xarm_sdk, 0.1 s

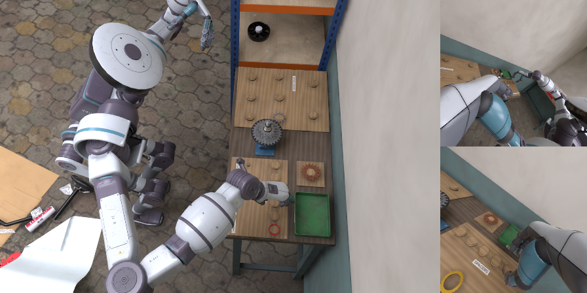R 683 -259 910, 0 1 -100, 98 19 0, 48, tips 21 24 153, 33 92 154, 9 92 154. L 296 269 1151, -40 -86 -31, -92 35 19, 119, tips 21 14 152, 30 -130 154, 6 -130 154. Base. Camera 604 -826 2341, -9 47 -88, 99 14 -2
right.set_servo_cartesian([682.8, -258.9, 910.4, -179.8, -0.4, 101.2])
right.set_gripper_position(340)
right.move_thumb(21.4, 23.9, 153.2)
right.move_index(33.3, 91.9, 154.3)
right.move_middle(8.7, 91.8, 154.5)
left.set_servo_cartesian([295.9, 269.2, 1150.7, 148.2, -68.3, -81.1])
left.set_gripper_position(850)
left.move_thumb(21.4, 13.6, 151.9)
left.move_index(29.9, -129.7, 153.6)
left.move_middle(5.8, -130.2, 154.5)
base.move(0.0, 0.0, 0.0)

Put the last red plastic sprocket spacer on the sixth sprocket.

right.set_servo_cartesian([690.4, -306.5, 888.4, -180.3, -0.4, 102.2])
right.set_gripper_position(339)
right.move_thumb(21.4, 23.1, 153.2)
right.move_index(33.3, 91.3, 154.3)
right.move_middle(8.7, 91.4, 154.5)
left.set_servo_cartesian([295.9, 269.1, 1150.7, 148.2, -68.2, -81.2])
left.move_thumb(21.3, 13.5, 151.9)
left.move_index(30.0, -129.6, 153.6)
left.move_middle(5.8, -130.1, 154.5)
base.move(-0.1, -0.1, 0.0)
